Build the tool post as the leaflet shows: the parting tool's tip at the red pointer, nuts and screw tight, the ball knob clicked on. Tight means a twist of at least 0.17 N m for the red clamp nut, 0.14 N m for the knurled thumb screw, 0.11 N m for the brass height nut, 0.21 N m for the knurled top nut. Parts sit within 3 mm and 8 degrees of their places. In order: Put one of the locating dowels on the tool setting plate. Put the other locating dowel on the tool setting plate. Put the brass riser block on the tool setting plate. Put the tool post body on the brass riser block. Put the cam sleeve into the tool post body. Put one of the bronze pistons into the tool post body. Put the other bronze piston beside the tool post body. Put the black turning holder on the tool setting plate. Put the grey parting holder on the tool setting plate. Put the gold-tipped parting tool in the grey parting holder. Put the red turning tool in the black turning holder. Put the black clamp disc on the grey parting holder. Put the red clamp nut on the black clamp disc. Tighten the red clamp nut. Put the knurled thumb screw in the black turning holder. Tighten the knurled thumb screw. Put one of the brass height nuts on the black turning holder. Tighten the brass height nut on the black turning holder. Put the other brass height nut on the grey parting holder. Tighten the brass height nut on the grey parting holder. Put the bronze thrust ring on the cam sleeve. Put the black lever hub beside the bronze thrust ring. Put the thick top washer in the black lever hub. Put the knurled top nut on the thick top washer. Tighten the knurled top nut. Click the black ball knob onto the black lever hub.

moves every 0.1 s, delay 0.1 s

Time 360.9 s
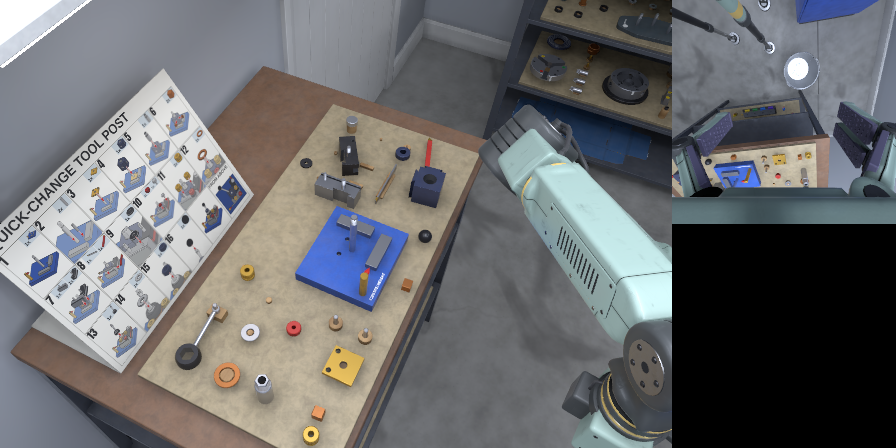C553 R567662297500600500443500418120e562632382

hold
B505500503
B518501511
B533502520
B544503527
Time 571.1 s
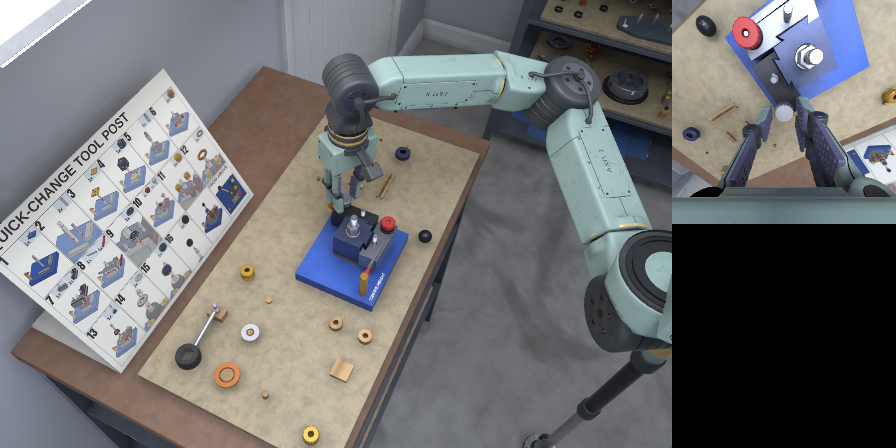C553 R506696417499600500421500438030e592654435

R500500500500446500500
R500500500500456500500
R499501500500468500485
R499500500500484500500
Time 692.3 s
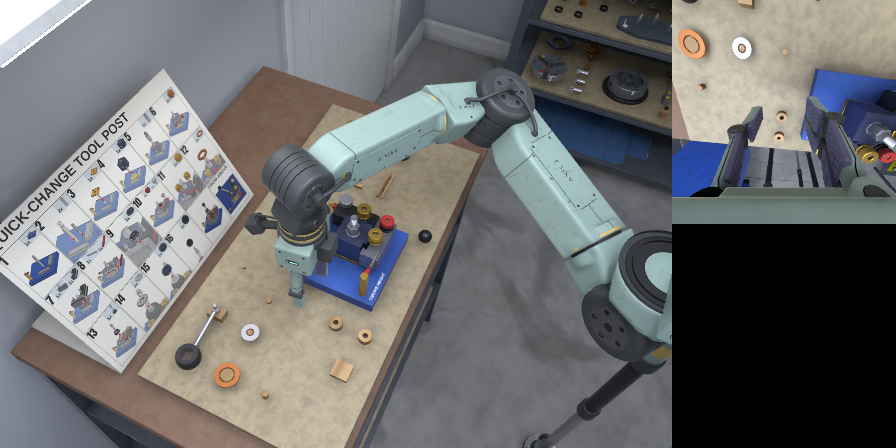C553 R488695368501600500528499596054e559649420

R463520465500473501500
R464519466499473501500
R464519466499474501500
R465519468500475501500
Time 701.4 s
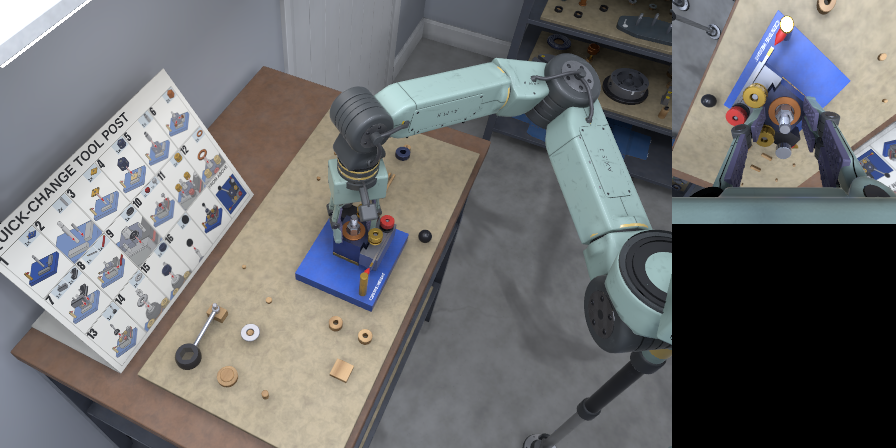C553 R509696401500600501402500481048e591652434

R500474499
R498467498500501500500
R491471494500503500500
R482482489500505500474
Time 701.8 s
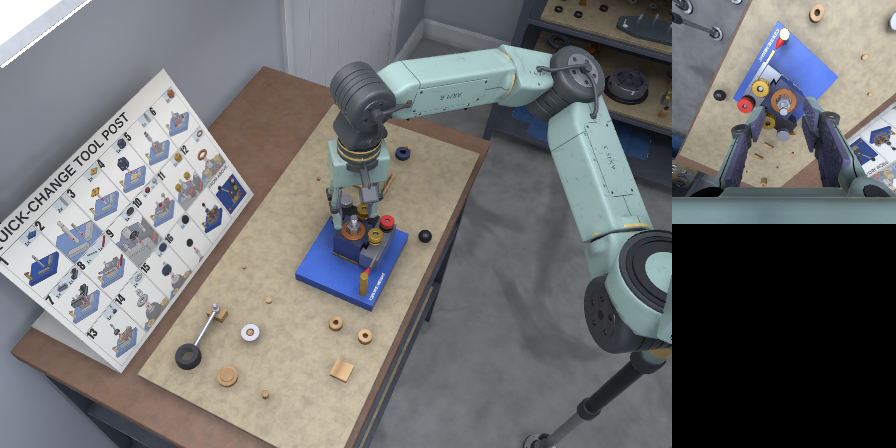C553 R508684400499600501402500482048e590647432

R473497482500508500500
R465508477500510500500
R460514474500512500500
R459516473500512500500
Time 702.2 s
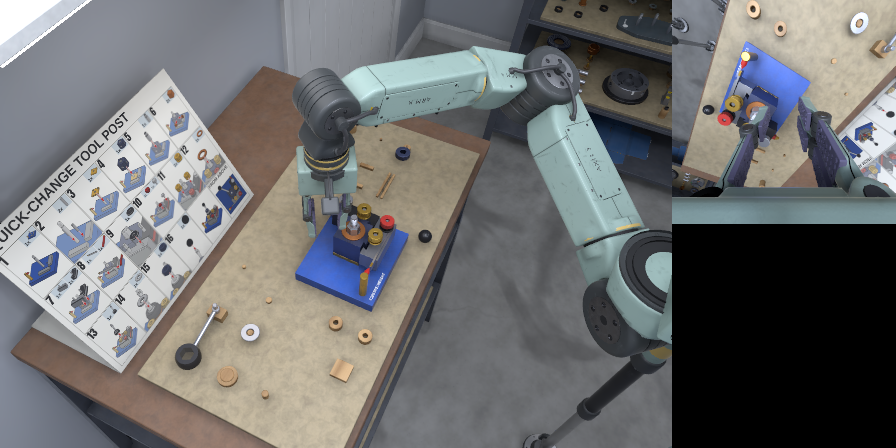C553 R495684392500600501400501495031e578643427

R459517472500513501500
R458518471500513501500
R458518472500513501500
R458518472500513501500
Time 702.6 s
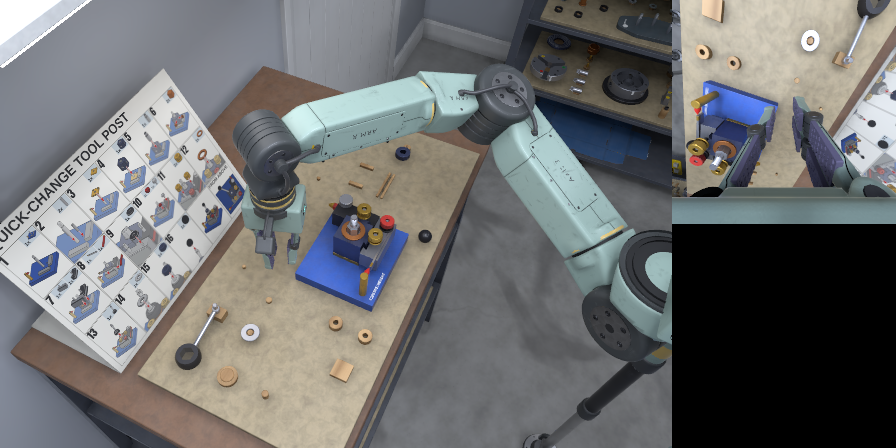C553 R477691380501600501401501514022e560644418

R458518472500512501500
R458518472500512501500
R458518472500513502500
R461518474500512502500
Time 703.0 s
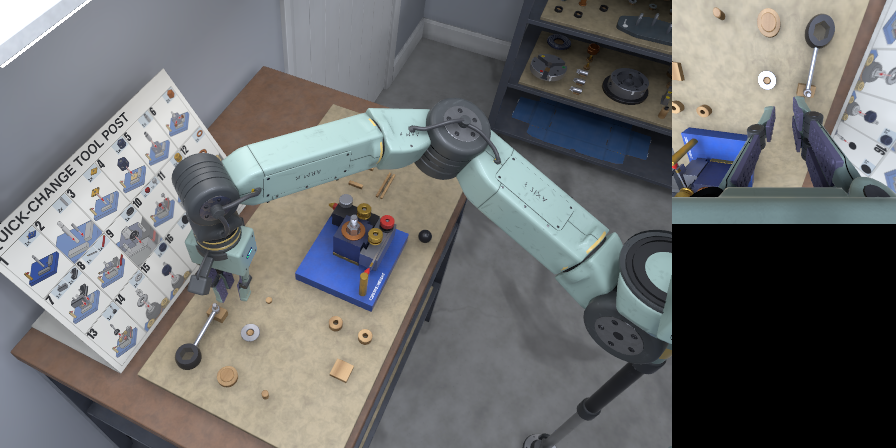C553 R458699368501600500406501533022e542648404

R470518480500509501500
R480519487500506501500
R490517494
R497514499
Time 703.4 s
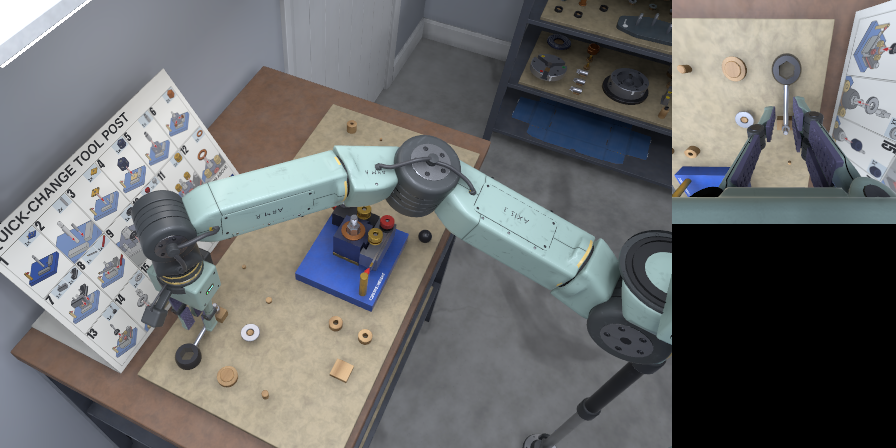C553 R447706360501600500410501544022e531654391

R500508501
R500503500
R500501500
hold
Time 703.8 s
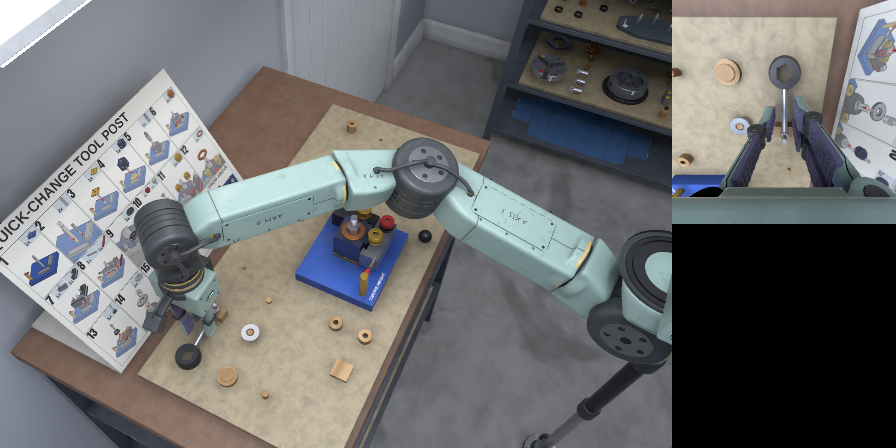C553 R446709360500600500410500544022e531656391

hold
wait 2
R500503500
R500506500
R500510501
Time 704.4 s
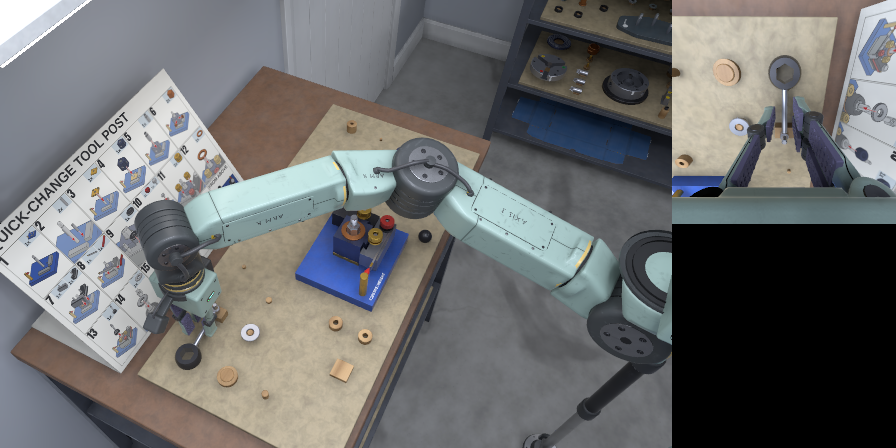C553 R446710360500600500410500544022e531656391

R499512501
R499511500
R500508500
R500504500
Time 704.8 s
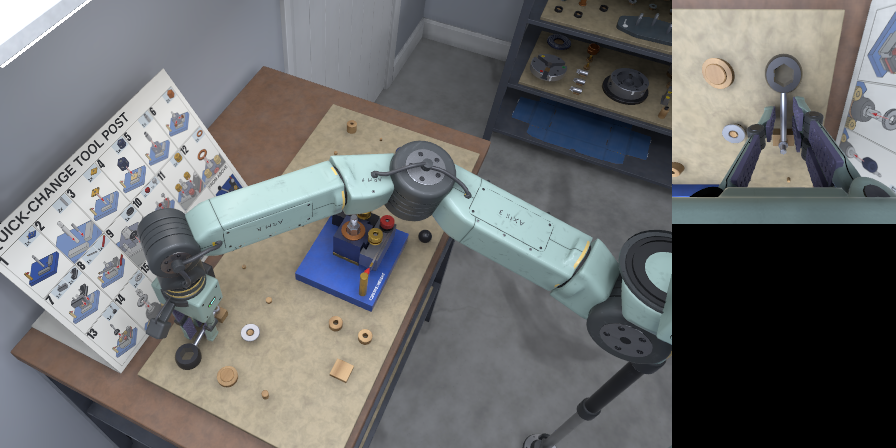C553 R446715361500600500410500544022e531658392

hold
hold
R500500500500500500478
hold
hold
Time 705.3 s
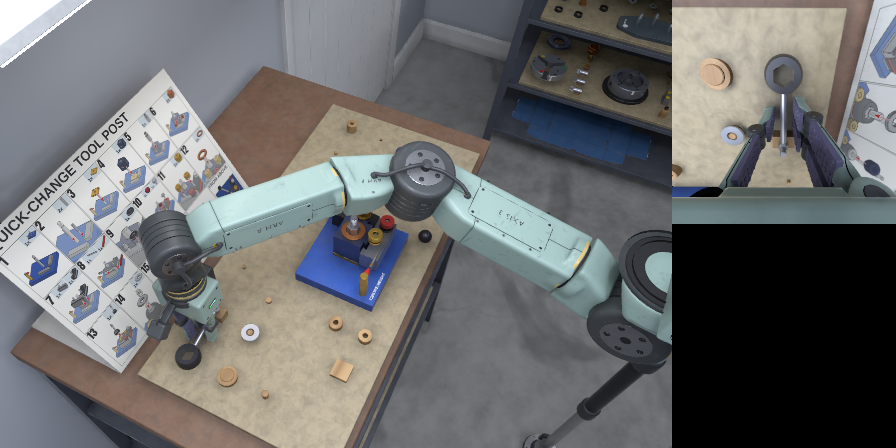C553 R446715361500600500410500544022e531659392

hold
hold
hold
hold
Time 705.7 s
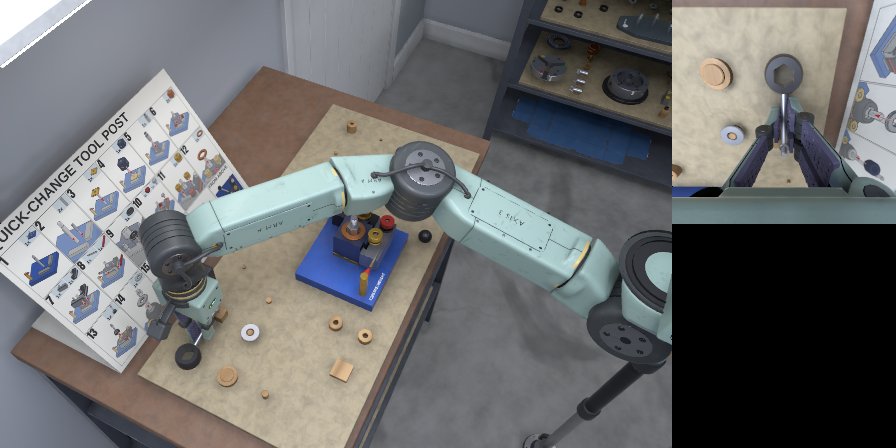C553 R446715361500600500410500544007e531659392

hold
hold
hold
R500494500
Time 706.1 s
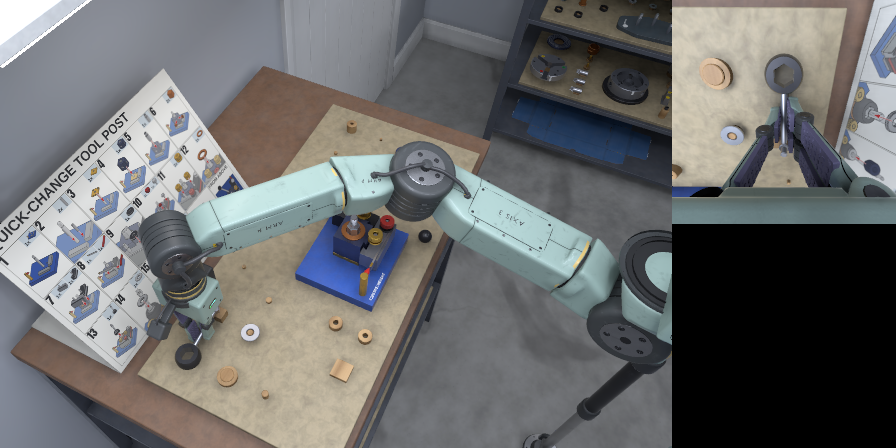C553 R446715361500600500410500544007e531659392

R501488500
R503479502500497500500
R507474506500492500500
R516474513500481500500
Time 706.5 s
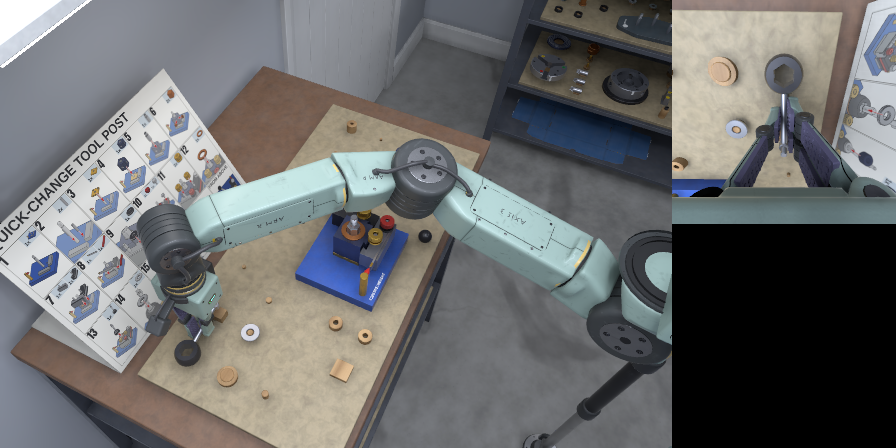C553 R447711361500600500409500543007e531657392

R524478519500471500500
R529481523500466500500
R530482525500464499500
R531482525500463499500
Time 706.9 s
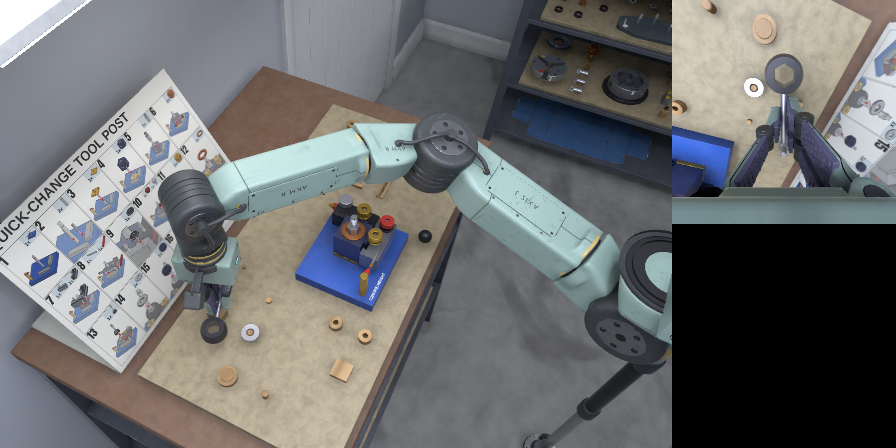C553 R456701368499600501400499506007e540651402

R531482524499463499500
R531482525500464499500
R531482525500463499500
R531482525500462499500
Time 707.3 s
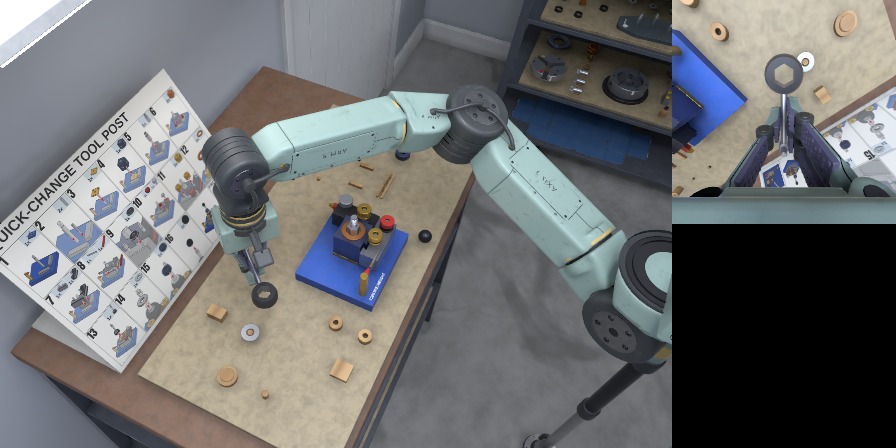C553 R470693379499600501412499452007e552649414

R530482524500463499500
R530482524500464499500
R531483525500464499500
R531483525500464499500
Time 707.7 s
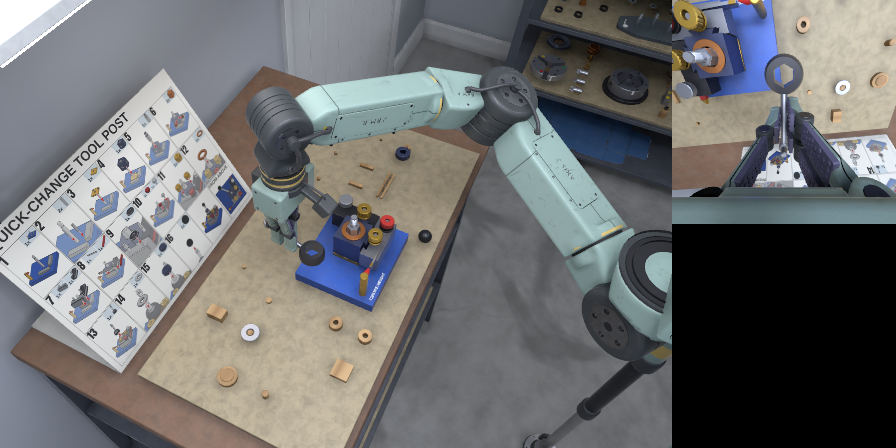C553 R483685389499600501451500413007e564648423

R529485523500466499500
R522493517500474499500e519502510
R513503511500483499500e515498506
R506509505500491499500e510496503
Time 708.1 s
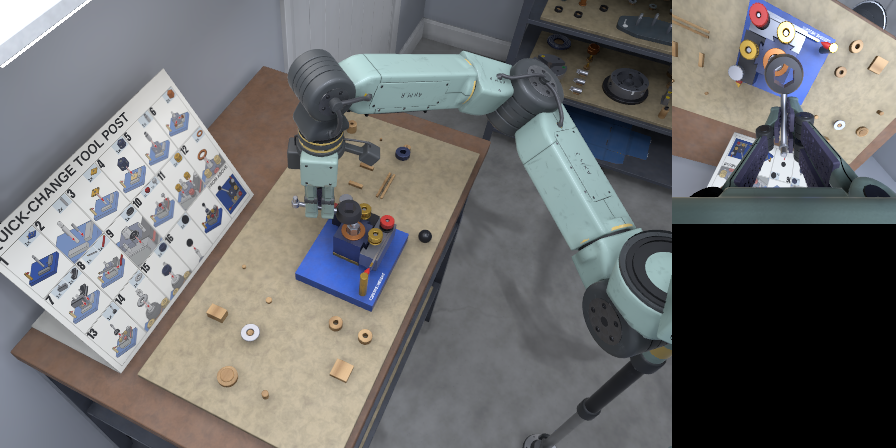C553 R496680398498600500497500400007e576650429

R502510502e506496501
R500506500e503497500
R500503500
hold
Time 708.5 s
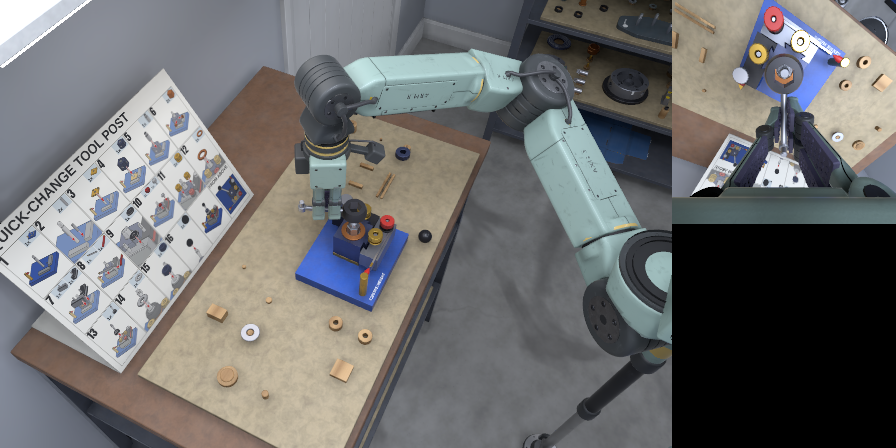C553 R497683400499600500505500400007e579648430

hold
hold
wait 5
R501501500
R501504500
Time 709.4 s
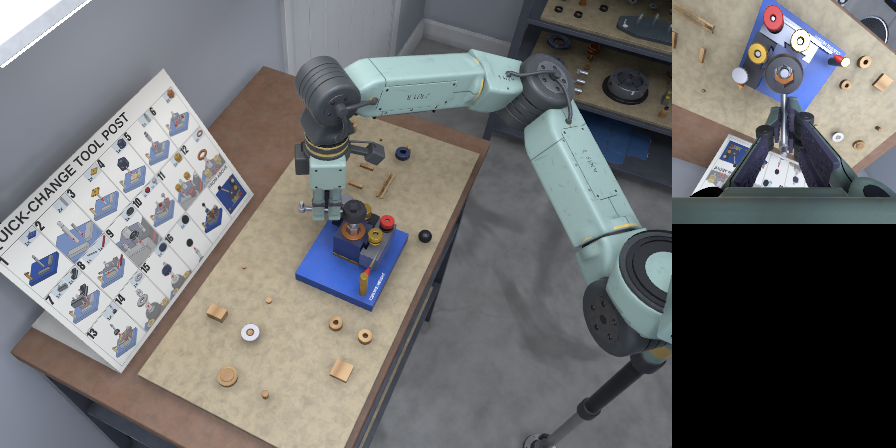C553 R497684400499600500505500400007e579649430

R500507500
R500510500
R500512500
R500511500
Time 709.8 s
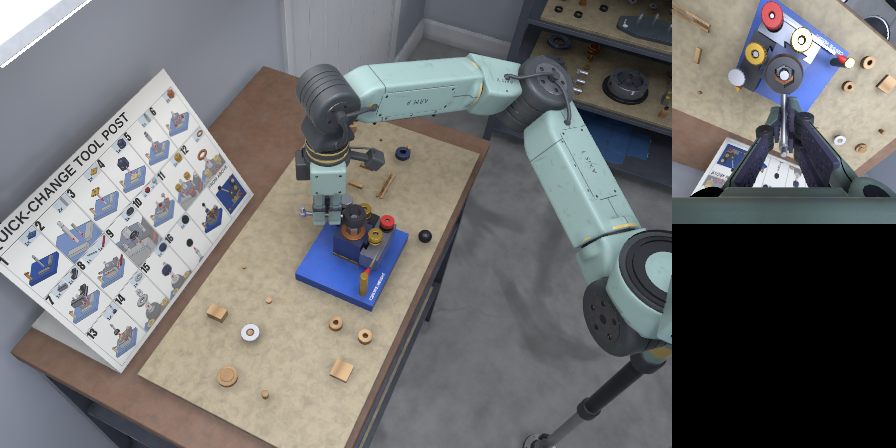C553 R497688400499600500505500400007e579651431

R500509499
R500508499
R500506500
R500506500500499500500
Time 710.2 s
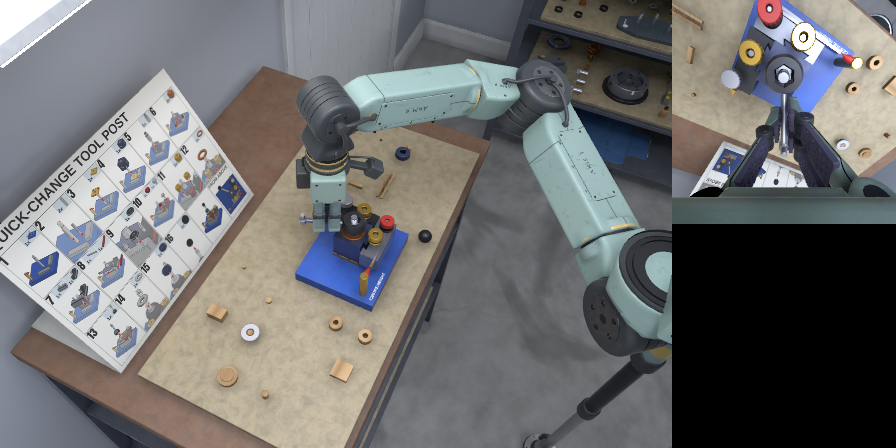C553 R497692400499600500505500400007e579652431

R500506499500498500500
R500505499
R500503500500499500500
hold
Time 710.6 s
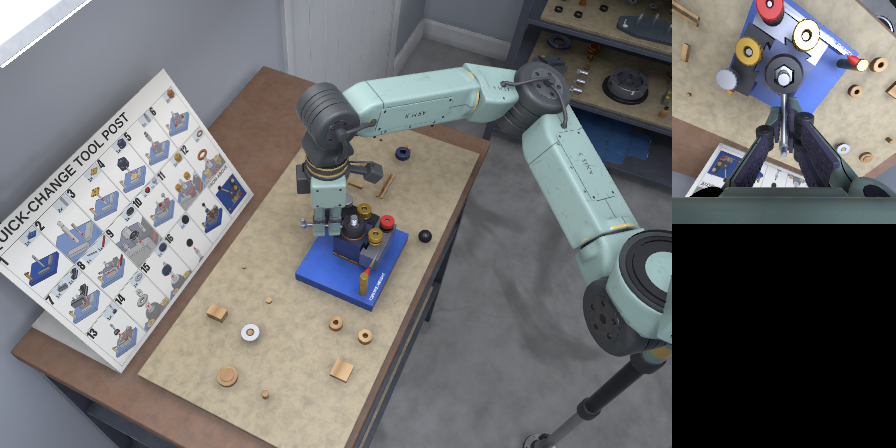C553 R497694399499600500507500400007e579654432

R500500500
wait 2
R500500500500500500510
R500500500500500500509
hold
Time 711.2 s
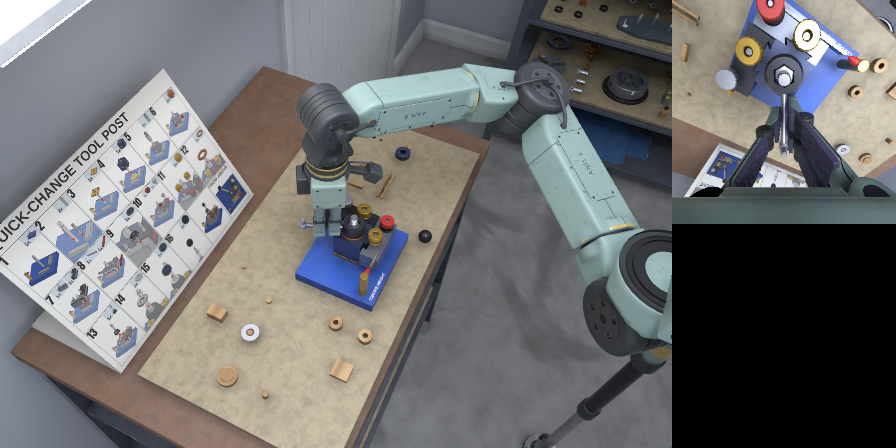C553 R497695399499600500508500400010e579654432

hold
hold
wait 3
R500493500
R500485499
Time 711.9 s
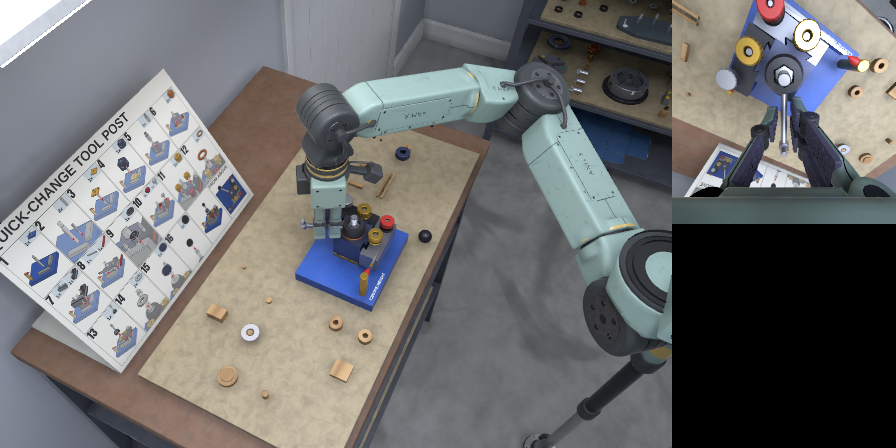C553 R497694399499600500508500400016e579654432

R499475497
R496471494500500500528
R487479484500502500500
R479492473500503499500
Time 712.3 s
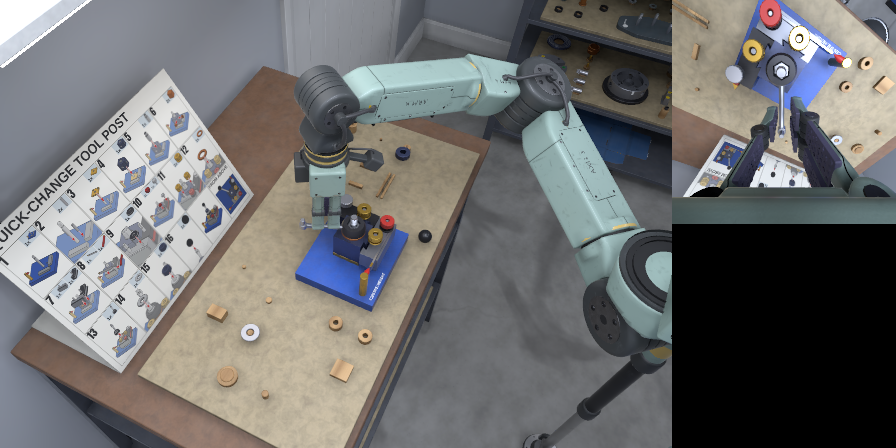C553 R496685398499600500508500400017e578649430

R472504464500504499500
R469509460500504500500
R469511459500504501500
R469511459500504501500
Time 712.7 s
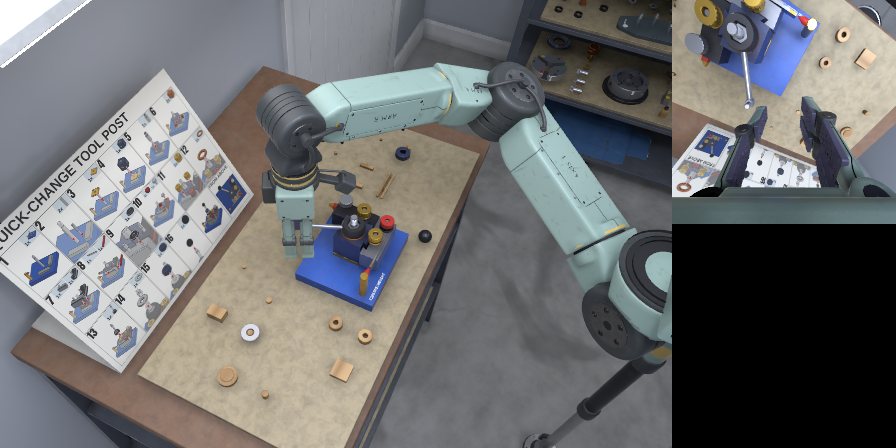C553 R485685384500600500502500400044e563647422

R468512460500504501500
R471514463500504501500
R477520469500504501500
R482527477500503501500
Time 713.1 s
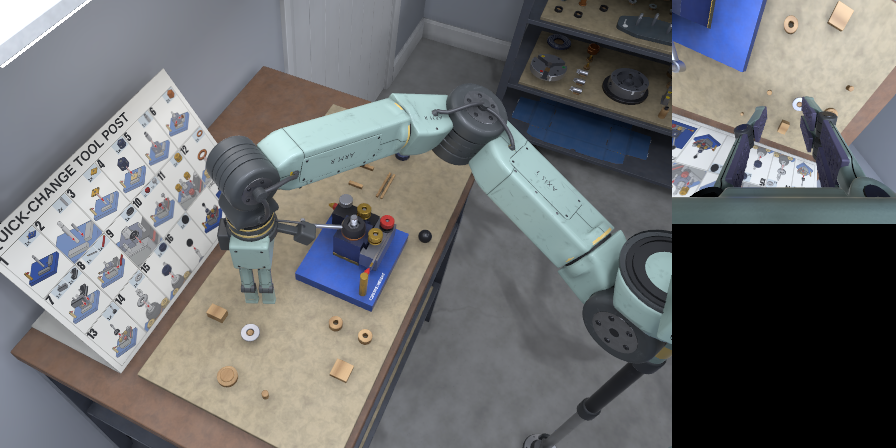C553 R471690367500600500496500400044e548649410

R489535488
R496538495
R500533499
R500524500
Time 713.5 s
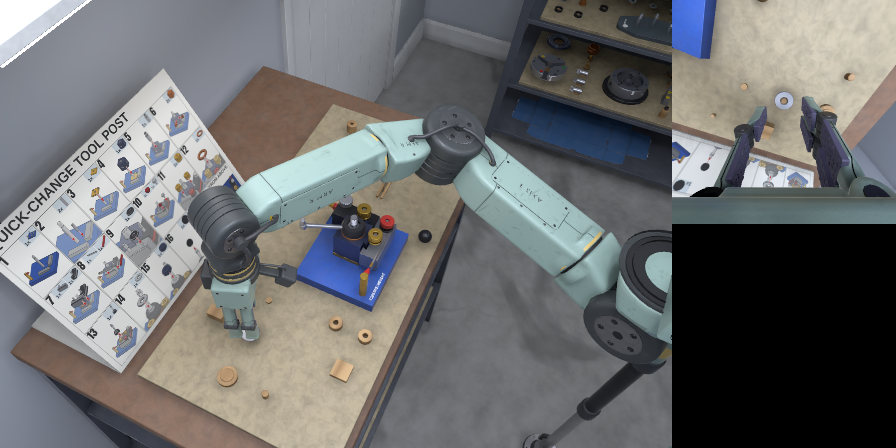C553 R466704360500600500493500400044e542655407

R500514500
R500506501
hold
R500500500
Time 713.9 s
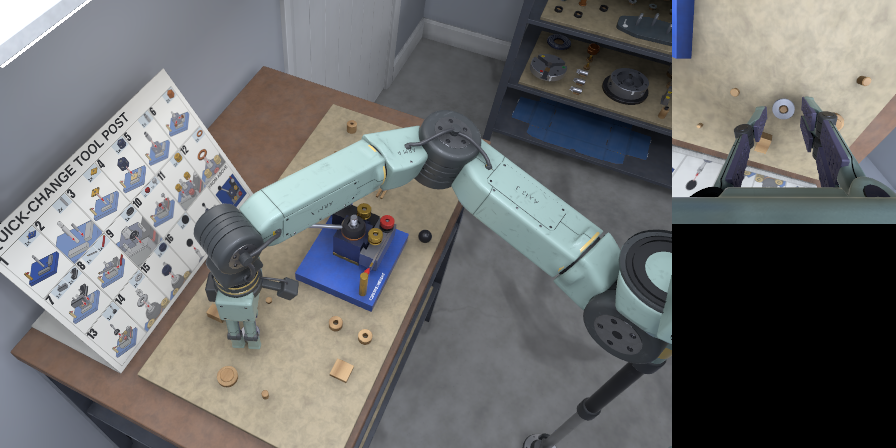C553 R466711360499600500493500400044e542659408

hold
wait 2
R500502500
R500504500
R500506500
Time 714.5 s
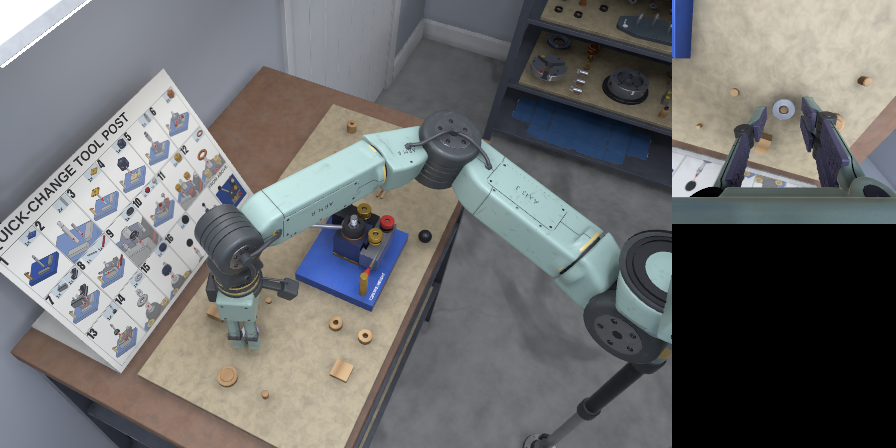C553 R466712360499600500493500400044e542659408

R500508500
R500507500
R500504500
hold
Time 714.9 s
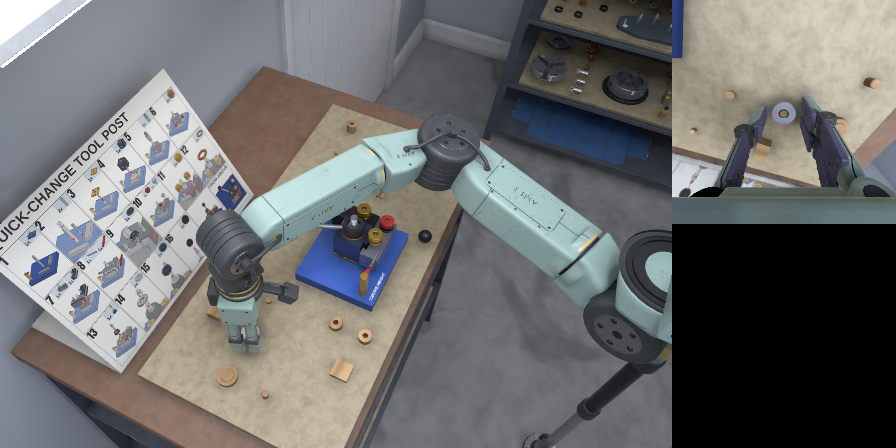C553 R466715360499600500493500400044e542660409

R500501500
R500500500500500500478
hold
R500500499
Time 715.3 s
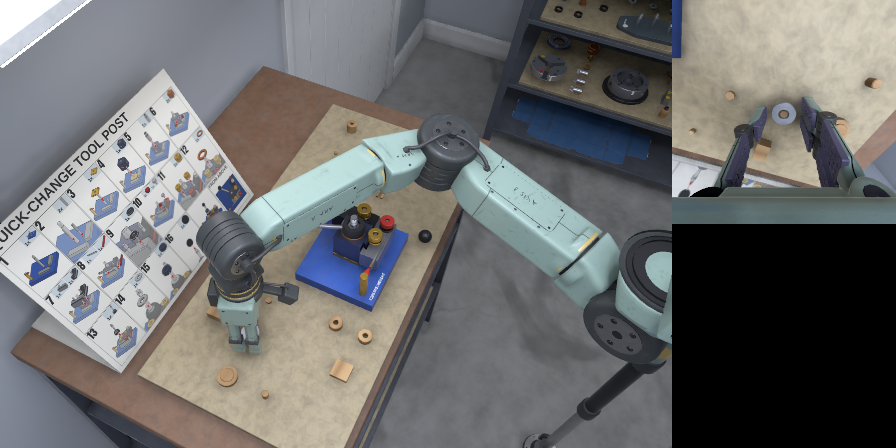C553 R466715360499600500493500400042e542660409

hold
hold
hold
hold
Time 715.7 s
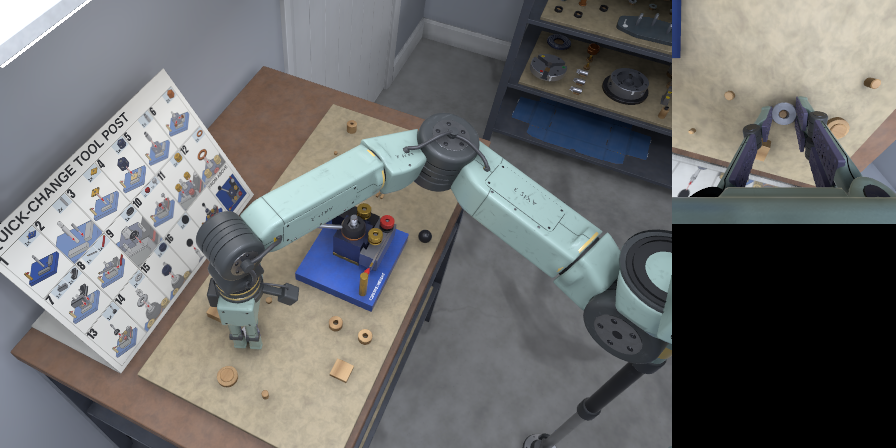C553 R466715360499600500493500400029e542660409

hold
R500500500500500500490
hold
hold
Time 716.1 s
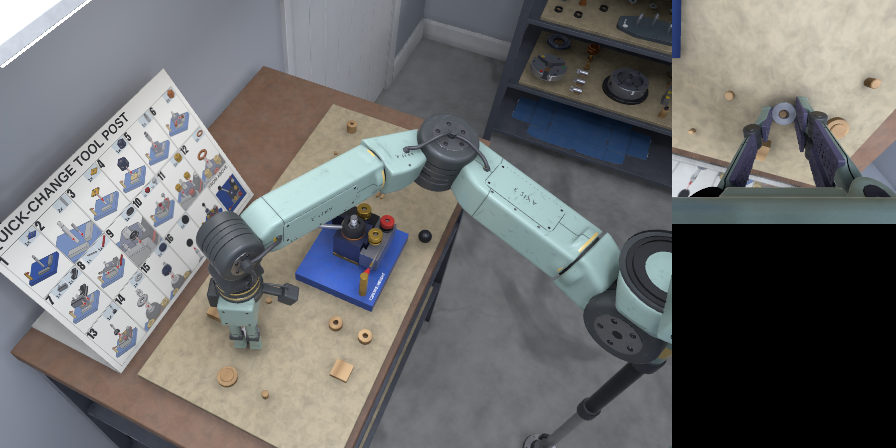C553 R466715360499600500493500400029e542660409

hold
hold
R500493500
R500484501
R502473503
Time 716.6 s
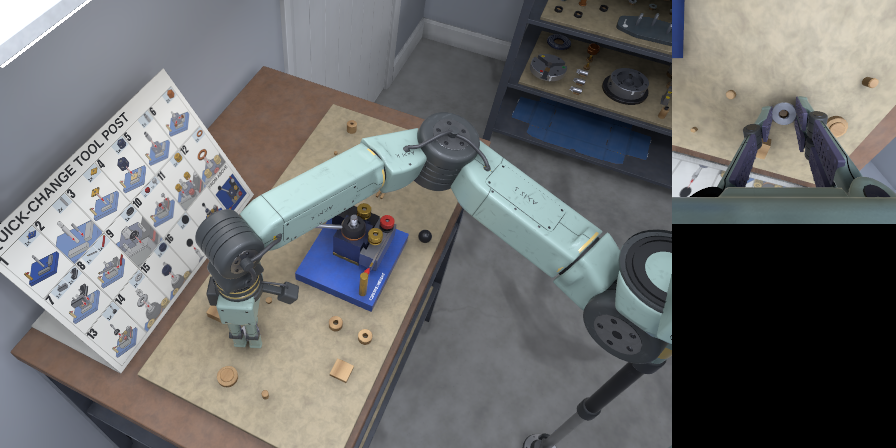C553 R466713360499600500493500400029e542660409

R507468506
R517468516
R526474526e526484520
R532479531e533486525
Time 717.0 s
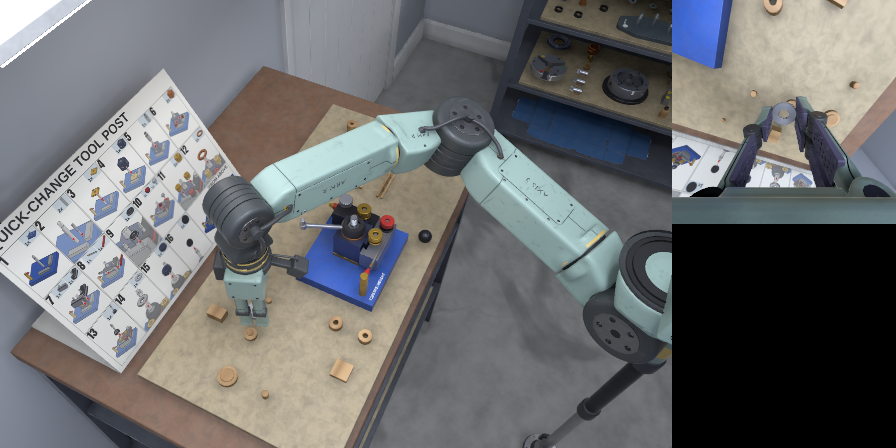C553 R471700365499600500494500400029e546654411

R534481533
R536480535
R536481535
R536481536
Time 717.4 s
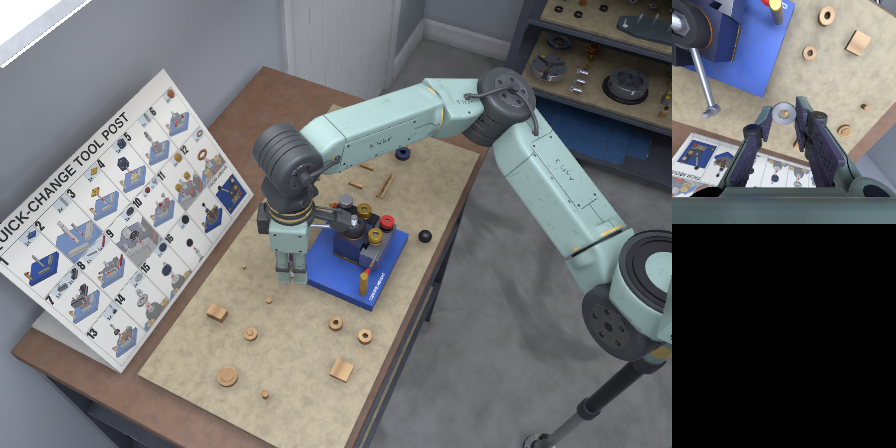C553 R486691379498600500494500400029e562649421

R536481535
R536481535
R534483533
R527491526
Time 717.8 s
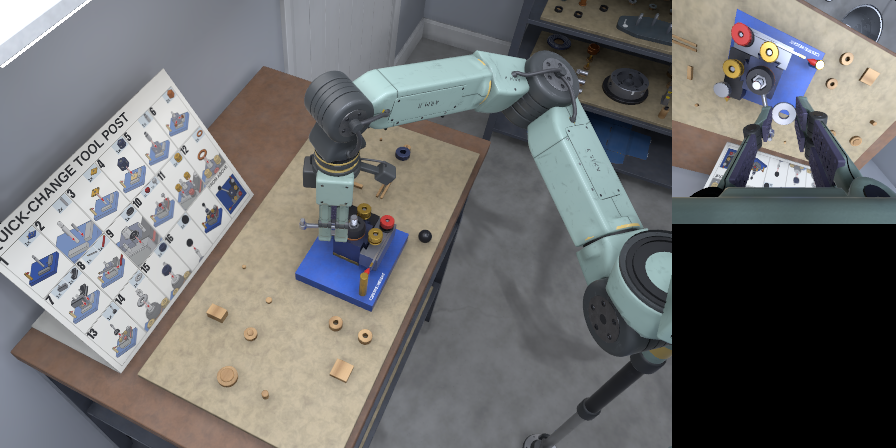C553 R504682396499600500493500400029e584647431

R518501517
R508509509
R502511503
R500508500
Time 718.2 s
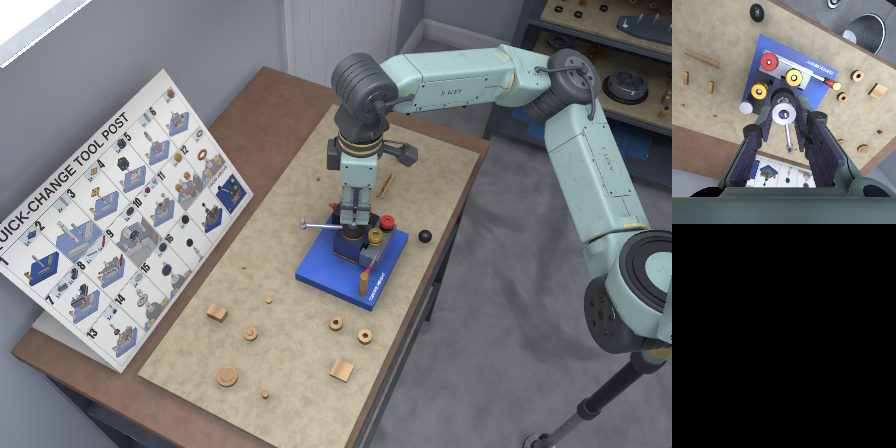C553 R509683400499600500493500400029e589648433

R500504500
hold
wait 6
R500501500
R500502500
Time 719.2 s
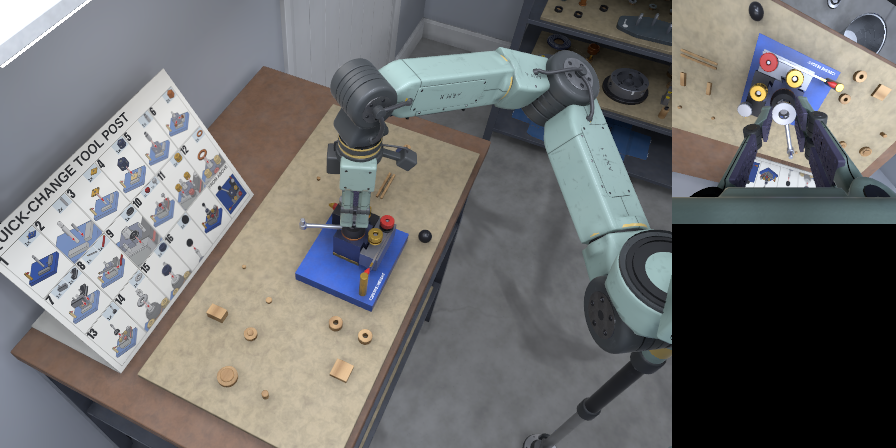C553 R509685400499600500493500400029e590649433

R500503500
R500504500
R500506500
R500507500
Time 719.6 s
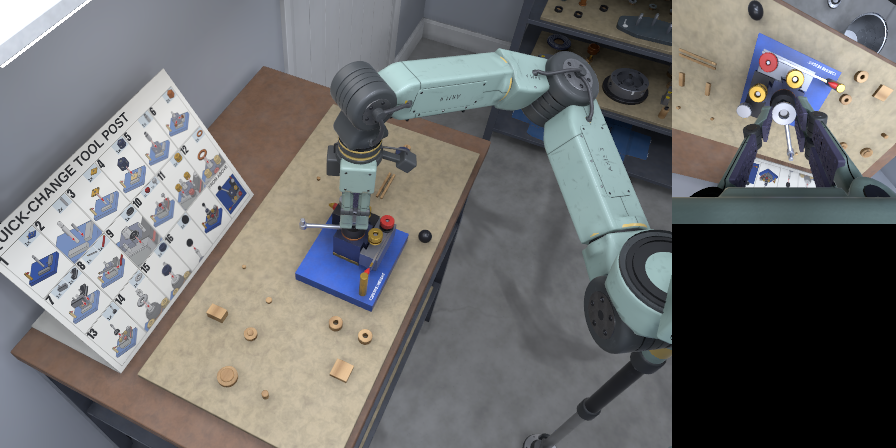C553 R509687400499600500493500400029e590650434

R500508500
R500509500
R500507500
R500504500
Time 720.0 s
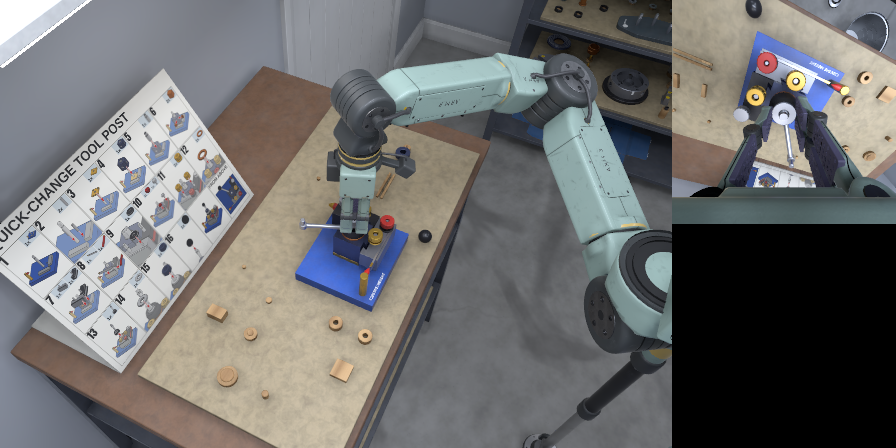C553 R509690400499600500493500400029e590652434

R500502500
hold
hold
R500500500500499500510
R500500500500499500509
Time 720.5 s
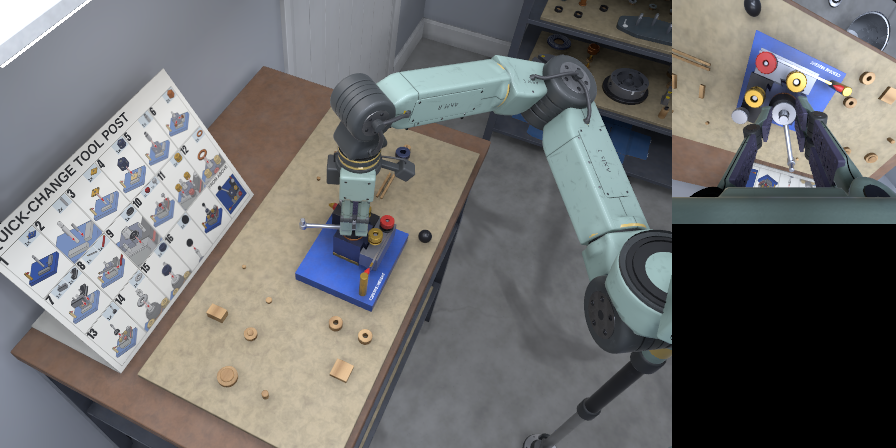C553 R509691400499600500493500400029e590652434

hold
hold
hold
hold
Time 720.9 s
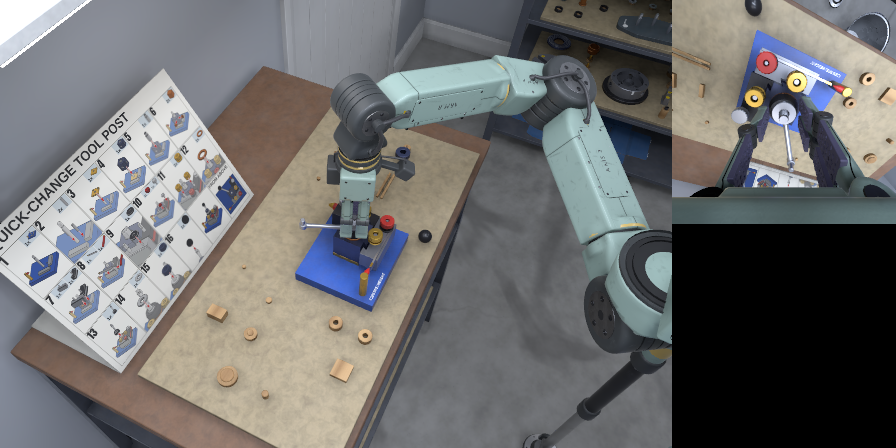C553 R509691400499600500494500400038e590653434

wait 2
R500493500
R500485501500501500500
R501476503500503500500
R503474508500506500505e505483495
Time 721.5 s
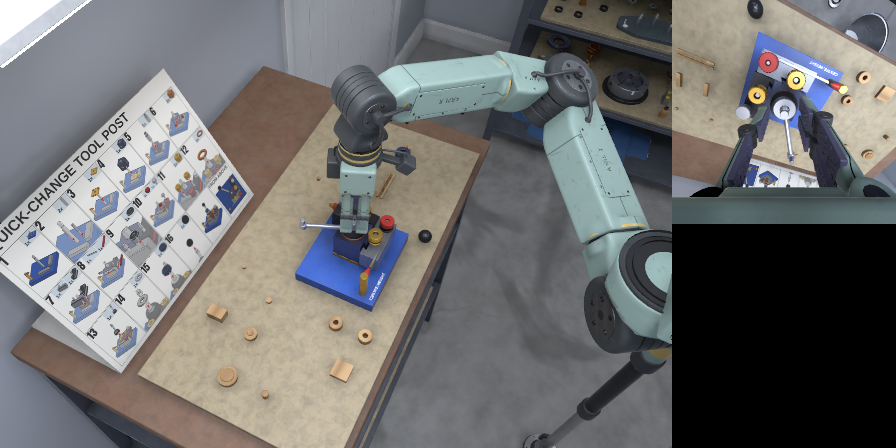C553 R509686401499600500493500400038e590651434

R509487520500514500500
R514503532500522500500
R516515540500528500500
R518520543500531500500
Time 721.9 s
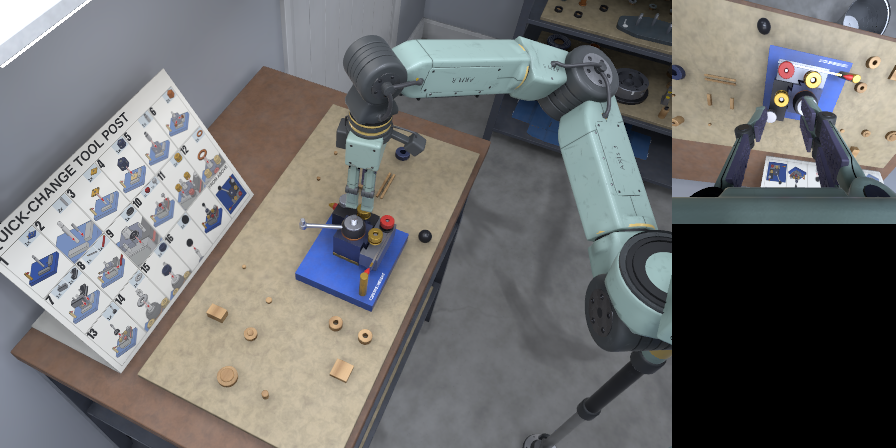C553 R514683411499600500468500405043e596647433

R519522545500532500500
R519522544500531500500
R519523546500532500500
R518523545500532500500
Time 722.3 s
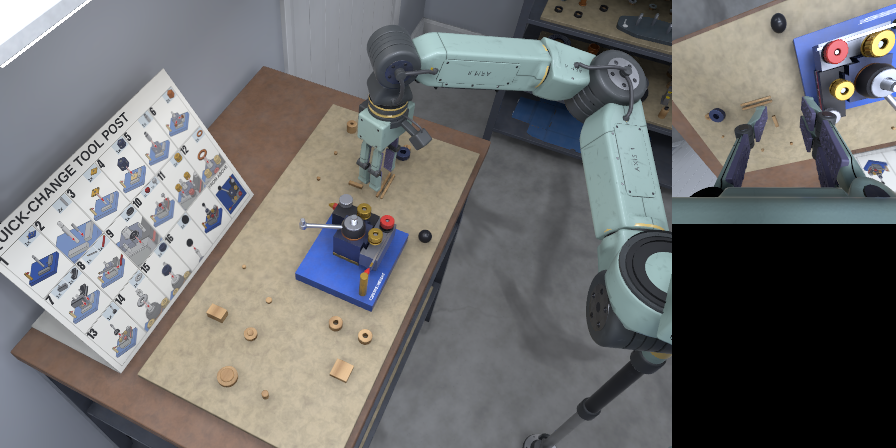C553 R522693430499600500428500431043e609651436

R519523546500533500500
R519521544500532500500
R519521544501531499500
R518521543501530500500
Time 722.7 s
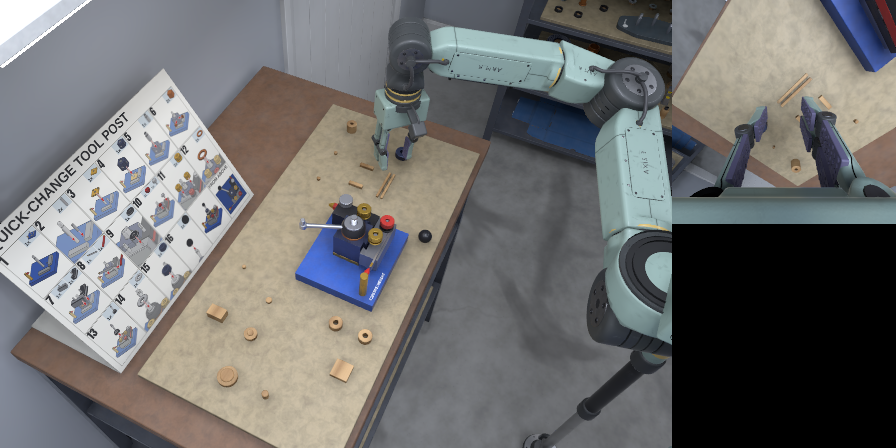C553 R531702450500600500404500474043e619655436

R514519535501525500500
R510513523500517500500
R504507511500508500500
R501503504
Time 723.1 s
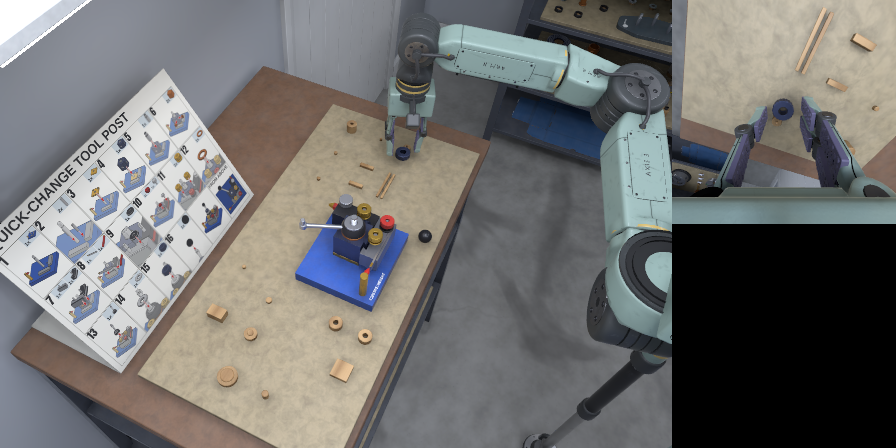C553 R537710463500600499400500507043e623658436

hold
hold
R500500499
hold
hold
